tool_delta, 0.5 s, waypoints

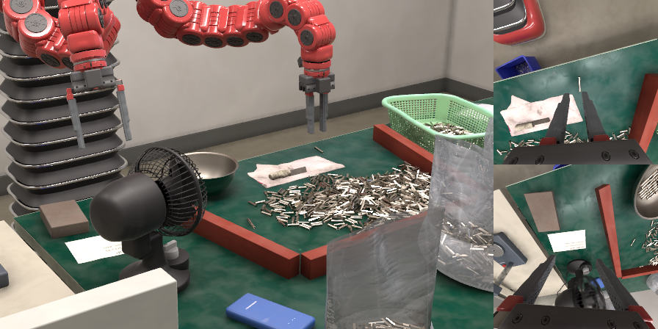R -276 561 1518, 19 92 -33, 96 -10 28, 80. L 180 685 1942, 4 100 -3, 90 -2 43, 24. Camera 752, 0 37 93, 100 -1 0

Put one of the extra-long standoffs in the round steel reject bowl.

R500500500 L507510555502506502500
